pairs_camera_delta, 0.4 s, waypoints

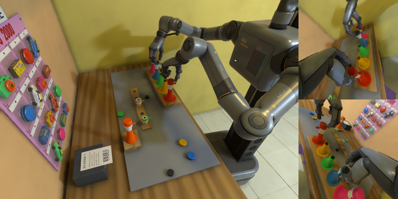R 51 -253 996, 2 76 64, -65 50 -57, 34, tips 17 22 124, 26 72 124, 6 72 125, -13 40 66. L 114 -117 818, 2 75 66, 76 42 -51, 41, tips 16 -18 123, 26 -75 124, 6 -76 125, -13 -40 66. Base. Camera 626, -3 -76 -65

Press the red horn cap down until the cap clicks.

R: position x=+0 y=+0 z=+0 rotation rx=+0.2 ry=+0.5 rz=+0.2 grip=-1 thumb thumb_x=+0 thumb_y=+0 thumb_z=+0 index index_x=+0 index_y=+0 index_z=+0 middle middle_x=+0 middle_y=+0 middle_z=+0 ring ring_x=+0 ring_y=+0 ring_z=+0 | L: position x=-17 y=-10 z=+11 rotation rx=+0.3 ry=-0.1 rz=+0.0 grip=+1 thumb thumb_x=+0 thumb_y=+0 thumb_z=+0 index index_x=+1 index_y=-1 index_z=+0 middle middle_x=+0 middle_y=+0 middle_z=+0 ring ring_x=+0 ring_y=+0 ring_z=+1 | base forward=+0 left=+0 turn_left=+0.0
